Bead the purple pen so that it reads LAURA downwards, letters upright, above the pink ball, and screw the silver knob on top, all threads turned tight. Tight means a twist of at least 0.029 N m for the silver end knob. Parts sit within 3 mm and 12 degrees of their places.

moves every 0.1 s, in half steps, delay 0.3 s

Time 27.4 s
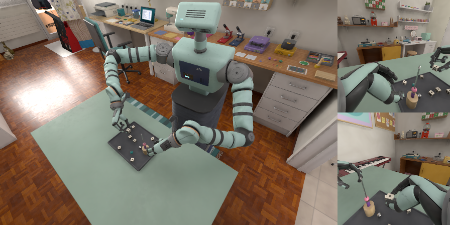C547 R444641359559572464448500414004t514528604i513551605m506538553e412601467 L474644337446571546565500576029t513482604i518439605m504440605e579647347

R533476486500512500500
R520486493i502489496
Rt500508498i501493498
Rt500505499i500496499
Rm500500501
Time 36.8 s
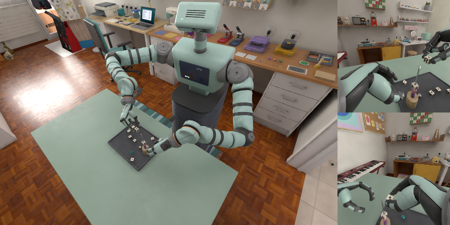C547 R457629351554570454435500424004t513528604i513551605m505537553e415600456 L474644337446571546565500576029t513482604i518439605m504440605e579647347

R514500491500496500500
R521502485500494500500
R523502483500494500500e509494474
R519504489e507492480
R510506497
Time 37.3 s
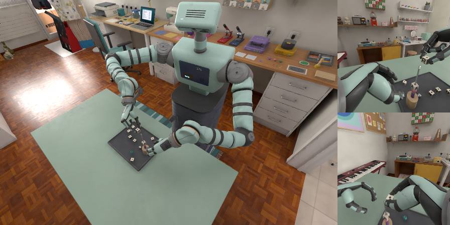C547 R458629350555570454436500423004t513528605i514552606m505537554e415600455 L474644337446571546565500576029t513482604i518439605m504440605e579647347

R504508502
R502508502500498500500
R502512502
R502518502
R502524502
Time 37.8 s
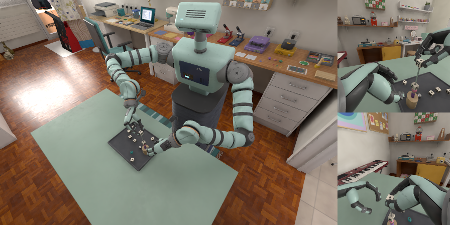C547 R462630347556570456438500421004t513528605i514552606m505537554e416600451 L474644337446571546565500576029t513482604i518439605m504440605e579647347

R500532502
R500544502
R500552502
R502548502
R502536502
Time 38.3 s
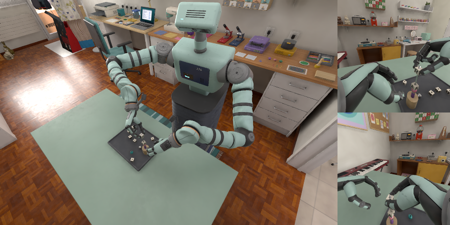C547 R461636347556570457439500421004t513528605i514552606m505537554e416604451 L474644337446571546565500576029t513482604i518439605m504440605e579647347

R502520502
hold
hold
hold
R502502502t501504499i500497499
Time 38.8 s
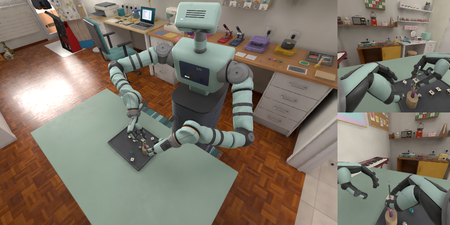C547 R461646347556570457439500421004t513528605i514552606m505537554e417611451 L474644337446571546565500576029t513482604i518439605m504440605e579647347

R502504502t500501500i500499500
Rt500499500i500501500
Rt500498500i500501500
Rt500497500i500502500
Rt500497500i500503500
Rt500494500i500506500m500500502
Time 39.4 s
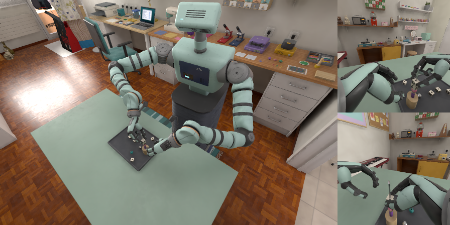C547 R462646347556570457439500421006t513527605i513553606m505537554e417612451 L474644337446571546565500576029t513482604i518439605m504440605e579647347

Ri500504500
Rm500499506
Rm500499506
R494502508m500500505
R479500519i499500500m500500502
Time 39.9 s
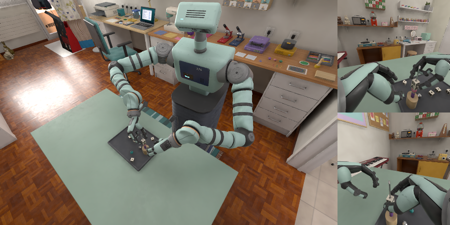C547 R462646347556570457439500421014t513521605i513558606m505537556e417612451 L474644337446571546565500576029t513482604i518439605m504440605e579647347

R462500532500496500500m500500502
R450508541500484502500
R448516543500472502500
R452520536500466500500
R455522528500466502500
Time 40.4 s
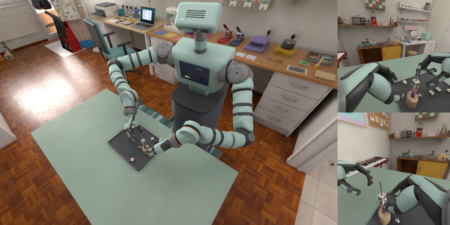C547 R455646352557570458441500419015t513520605i513559606m505536562e415610456 L474644337446571546565500576029t513482604i518439605m504440605e579647347

R459522524500464502500
R465522526500460502500
R467522528500460502500
R465522528500462502500
R465522528500462500500
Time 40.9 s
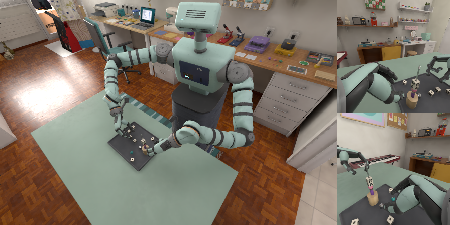C547 R443652361567572479470500405015t513520605i512559606m505536562e413607465 L474644337446571546565500576029t513482604i518439605m504440605e579647347

R467522528500462500500
R467524526500462502500e516534463
R467524526502462502500e520536455
R471522525502466502500e521526451
R475520521502472502500e518514453
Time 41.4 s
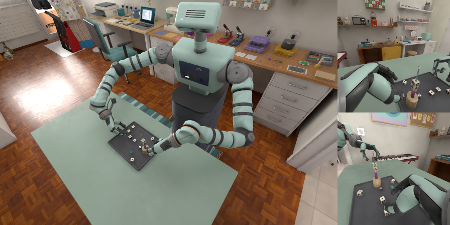C547 R433657369569572501502499400015t513520605i512559606m505536562e415620464 L474644337446571545565500576029t513482604i518439605m504440605e579647347

R483512515502478502500e516506459
R491508510502486502500
hold
R502500502500498502500
hold
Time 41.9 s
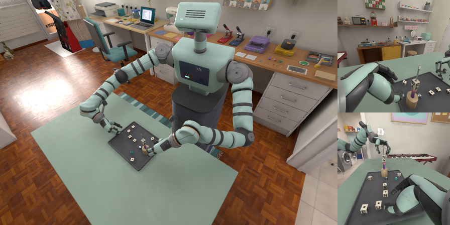C547 R425662376566572521531499405015t513520605i512559606m505536562e419627454 L474644337446571546565500576029t513482604i518439605m504440605e579647347

hold
R506506502
R512512505e504512500
R520520507e506524506
R526526509e508530508
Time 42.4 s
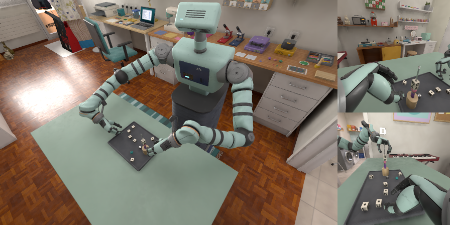C547 R424662376565573523534499406015t513520605i512559606m505536562e420627452 L474644337446571546565500576029t513482604i518439605m504440605e579647347

R526528509e510530509
R524526509e508524508
R520522509
R516516507t500504500i500495500
R512512507t500506500i501493500
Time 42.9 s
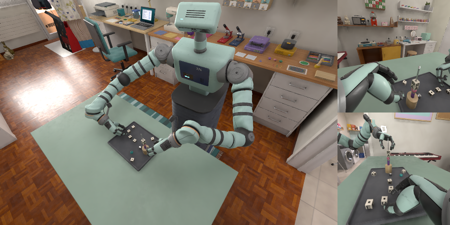C547 R430669378564573523534500406015t513520605i512559606m505536562e421634455 L474644337446571546565500576029t513482604i518439605m504440605e579647347

Ri501493500
R504504502t500505500i501492500
Rt499505500
Rt499504499i500497499
Rt499506498i500492497m500500499
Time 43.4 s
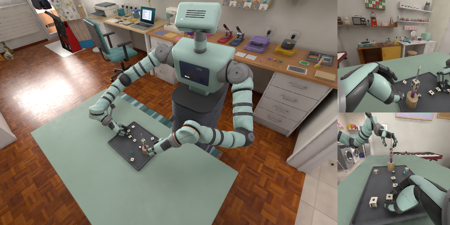C547 R432671379564573523534499406008t514524605i513553606m505536563e422637458 L474644337446571546565500576029t513482604i518439605m504440605e579647347

Rt500511496i502488495m500500497
Rt500514495i502485494
Rt500516494i502485494m500500497
R500494500t500516495m500500497
R496482500t500515495i503486495
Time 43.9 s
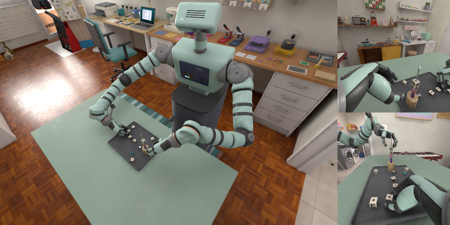C547 R433672379565573523534500406004t514526605i513549605m505536561e422637458 L474644337446571546565500576029t513482604i518439605m504440605e579647347

R494462498500502500500t500513496i502488496m500500497
R494448494500504500500t500508498i501492498
R501444488500512500500t500507498i500493498m500500497
R511446483500520500500
R521456479500526500500t501508498m500501498
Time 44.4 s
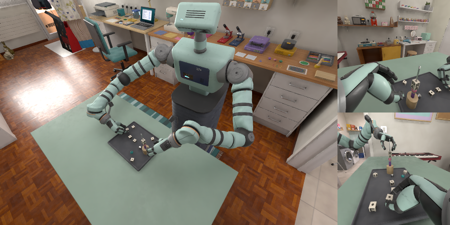C547 R431666378565573522533500406004t513527604i514549606m506537557e421635458 L474644337446571546565500576029t513482604i518439605m504440605e579647347

R527464475500532500500t501509498i502490497
R531466474500534500500t501511497i502489496m500501499
R533466474500536500500t501513496i502488495m500500499
R531468476498536500500t501514496i502486495m500500499
R533468476498534500500t501516494i502486494
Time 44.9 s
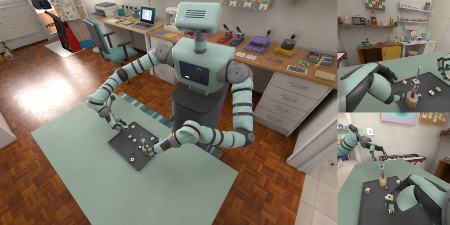C547 R436653372568573507510501401005t513526605i513549606m506538554e418630462 L474644337446571546565500576029t513482604i518439605m504440605e579647347

R533468474500534500500t501516495
R533466474500536500500
R535468474498536500500t501515495
R535468474498534500500
R535468474500534500500
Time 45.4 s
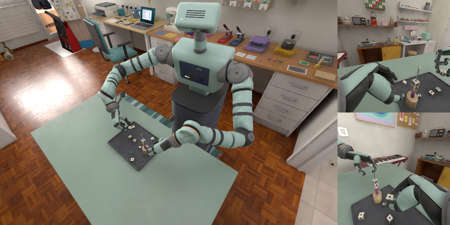C547 R443644364566574487480501402004t513527604i513549605m506538553e415624466 L474644337446571546565500576029t513482604i518439605m504440605e579647347

R533468474500534498500
R531470478498532500500
R527474481498528500500
R521482485500522500500t501513496i502488496
R514488491500516500500t501511496i502489496
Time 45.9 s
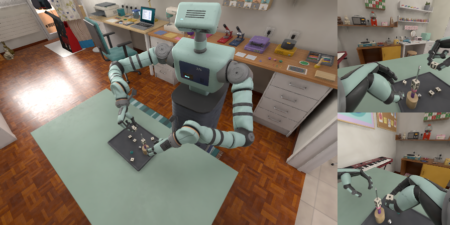C547 R453634355558573464447500415004t513527604i513549605m506538553e415617461 L474644337446571546565500576029t513482604i518439605m504440605e579647347

R508494496t501507498i501494498
Ri501493498
Rm500500501
Rt500507498
hold
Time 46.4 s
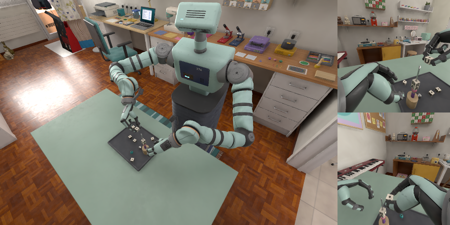C547 R457630351552573455435500424005t514526604i513550605m506538553e416615454 L474644337446571546565500576029t513482604i518439605m504440605e579647347

hold
R506502498500504500500
R510500495500508500500
R517500489500510500500
R521502487500512500500
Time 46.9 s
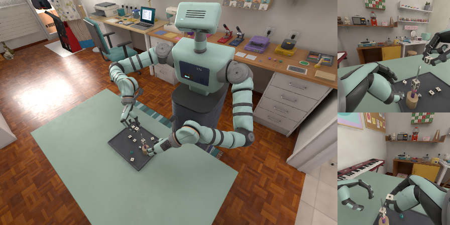C547 R457630351552573455435500424005t514527604i513550606m506538554e416615454 L474644337446571546565500576029t513482604i518439605m504440605e579647347

R519500489500512500500
R514500493500510500500
R510504497
R504508500
R502510502
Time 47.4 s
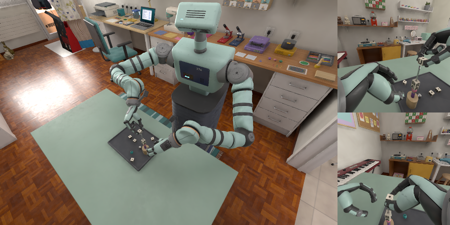C547 R461630348547573451427500431005t514527604i513550606m506538554e418616449 L474644337446571546565500576029t513482604i518439605m504440605e579647347

R502510502
R502516502
R502524502
R502534502
R500542502
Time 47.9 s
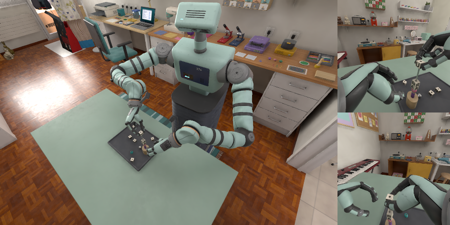C547 R461632347546573450427500432005t514527604i513550606m506538554e419617447 L474644337446571546565500576029t513482604i518439605m504440605e579647347

R500540502
R500534502
R502520502e502502500
R502508502e500494498
hold
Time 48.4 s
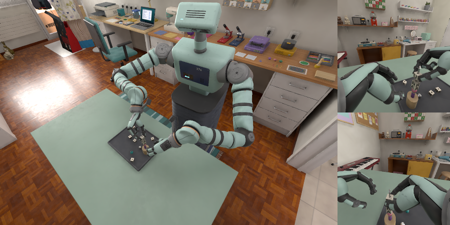C547 R461641347547573450427500432005t514527604i513550606m506538554e420623448 L474644337446571546565500576029t513482604i518439605m504440605e579647347

hold
Rt500505499i501494499
R500502502t500502500i500498500
Rt500499500i500501500
R502502502t500499500
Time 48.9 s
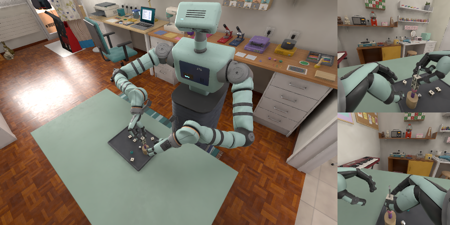C547 R461643347546573450427500432005t514527604i513550606m506538554e420624449 L474644337446571546565500576029t513482604i518439605m504440605e579647347

Rt500498499i500502499
Rt500498500i500502500
Rt500494500i499507500m500500501
Ri500507500m500499504
Rt500497500m500500504
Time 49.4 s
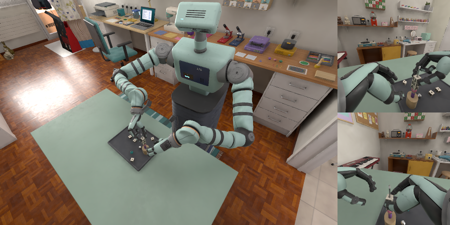C547 R461643347546573450427500432008t513524604i513552606m506538554e420624449 L474644337446571546565500576029t513482604i518439605m504440605e579647347

Rm500499505
Rm500500504
R493500510m500499504
R481500523
R472504535500494500500
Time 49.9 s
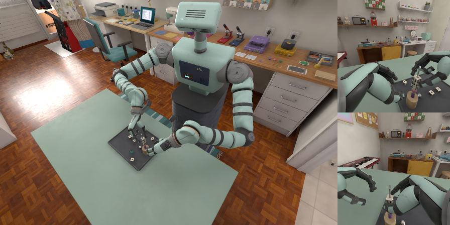C547 R461643347546573450427500432016t513520604i513559606m506537559e420624449 L474644337446571546565500576029t513482604i518439605m504440605e579647347

R474510537500482502500
R482516531500474502500
R495520520500468500500
R501524512500466500500
R503524510500466502500
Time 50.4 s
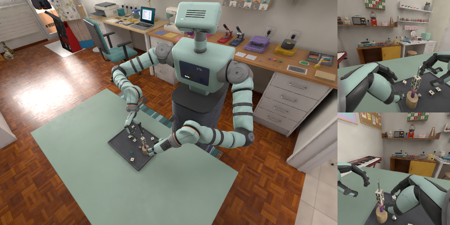C547 R456645354550573454433500426015t513520604i513559606m506536562e417622457 L474644337446571546565500576029t513482604i518439605m504440605e579647347

R506522508502466502500
R508522508502466500500
R506524508500466500500
R506524508500466502500
R508522508500464502500
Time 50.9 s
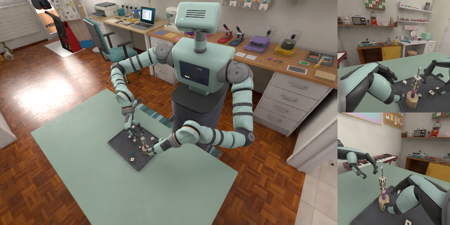C547 R457651358561574473460500409015t513520604i513559606m506536562e415620462 L474644337446571546565500576029t513482604i518439605m504440605e579647347

R508522508500464502500
R508524508500466500500
R508522508500466500500
R510522509500468502500
R510520509500472502500
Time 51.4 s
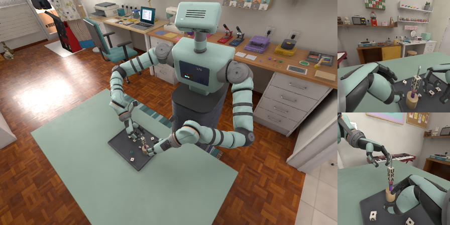C547 R458657360566575494491500400015t513520604i513559606m506536562e416623459 L474644337446571546565500576029t513482604i518439605m504440605e579647347

R506514506500478500500
R504510504500484500500
R504508502500490502500
hold
hold
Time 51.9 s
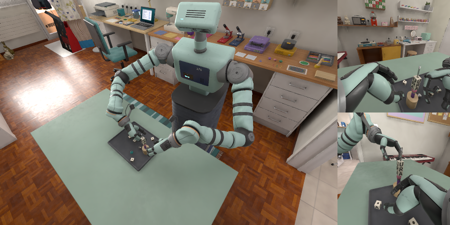C547 R460661363566575510516500401015t513520604i513559606m506536562e420629454 L474644337446571546565500576029t513482604i518439605m504440605e579647347

R502502502
R504506504
R510512505
R518520505
R524526505
R526528507
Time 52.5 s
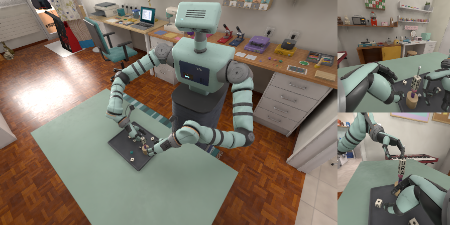C547 R460663363565575513520500402015t513520604i513559606m506536562e421630453 L474644337446571546565500576029t513482604i518439605m504440605e579647347

R524526507
R520522505
R516518505t500502500i500496500
R510512505t499508500i500491500
R506506502t499504500i500495500
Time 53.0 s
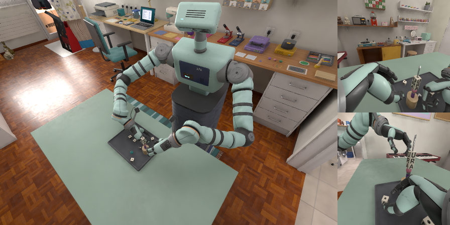C547 R466669364565575513520500402015t513520604i513559606m506536562e422634453 L474644337446571546565500576029t513482604i518439605m504440605e579647347

Rt500507499i501493498m500501499
Rt500512497i501489496m500500498
Rt501516495i502486495m500500497
Rt500509498i501492498
Rt500505499i501496499m500500497
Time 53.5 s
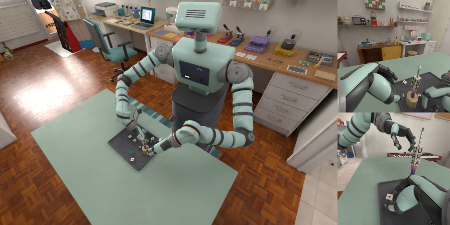C547 R468671365565575513520500402007t513525604i513552605m506536562e423635454 L474644337446571546565500576029t513482604i518439605m504440605e579647347

Rt499504499
Rm500500497
R500494502
R496482502
R490462499500502500500t500505499i500494499m500501498e488468493
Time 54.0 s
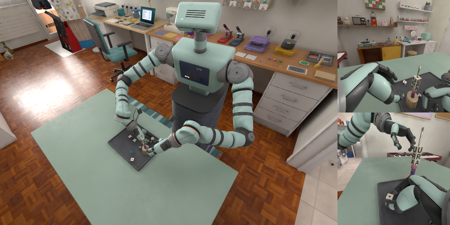C547 R468672364565575513520500402004t514527604i513551605m506536558e423635453 L474644337446571546565500576029t513482604i518439605m504440605e579647347

R488448497502504500500
R486442493500512500500
R486444491500520500500t501507498i501493498
R489452489500526500500
R489458489500530498500
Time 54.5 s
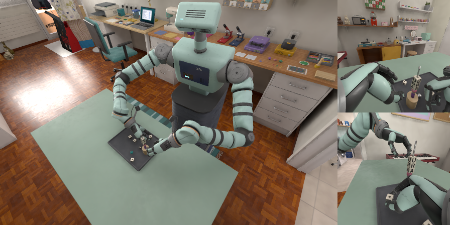C547 R466664364565575513519500402005t513527604i513551605m506537555e420630453 L474644337446571546565500576029t513482604i518439605m504440605e579647347

R489462489500534498500t500508498
R491462488500534500500t500507499
R493462488498534502500
R493462488498534500500t501507498
R493462488500534500500
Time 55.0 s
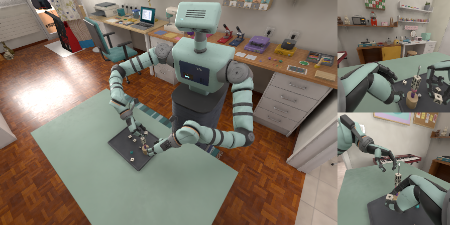C547 R462650360566575496493501400004t513527604i513550605m506537554e416620457 L474644337446571546565500576029t513482604i518439605m504440605e579647347

R493464488500536500500
R493464488500536500500
R493464488500534500500
R495466490500532500500
R495470490500528500500
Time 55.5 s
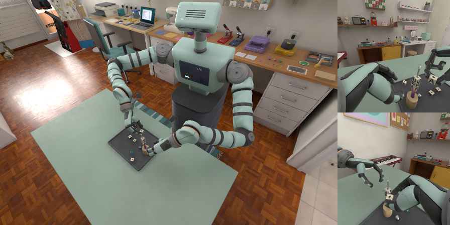C547 R459640355561575474461500408004t513527604i513550605m506537554e414609458 L474644337446571546565500576029t513482604i518439605m504440605e579647347

R496478494500520500500
R498486496498514500500
R500494498498508500500
hold
R502500502
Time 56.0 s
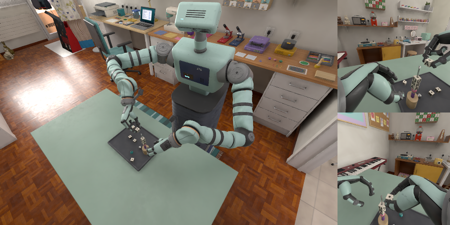C547 R457631352552575459438500422004t513527604i513550605m506537554e415605455 L474644337446571546565500576029t513482604i518439605m504440605e579647347

hold
hold
hold
R506502498502504500500
R514502493502506500500
R521502489500510500500
